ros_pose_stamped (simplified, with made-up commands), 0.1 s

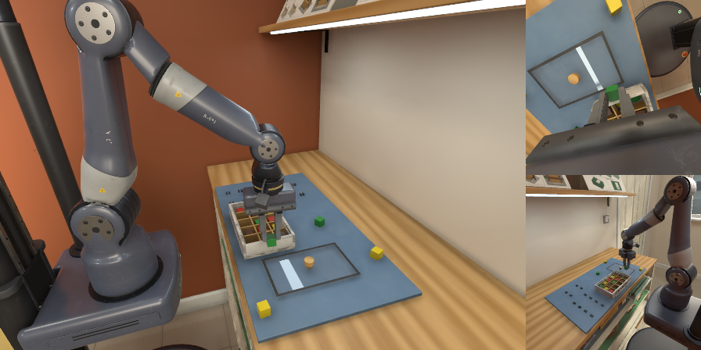R 401 -62 97, 0 -1 -100, -99 12 0, 21. Base. Camera 250 -600 509, 23 88 -42, 96 -27 -5
pose: {position: {x: 0.4008, y: -0.0625, z: 0.0970}, orientation: {x: 0.662, y: -0.749, z: 0.003, w: 0.003}}
gripper: {position: 0.0213}
base: {forward: 0.0000, left: 0.0000, turn_left: 0.000}

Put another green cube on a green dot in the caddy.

pose: {position: {x: 0.3806, y: -0.0243, z: 0.0958}, orientation: {x: 0.685, y: -0.729, z: 0.000, w: 0.001}}
gripper: {position: 0.0202}
base: {forward: 0.0000, left: 0.0000, turn_left: -0.001}
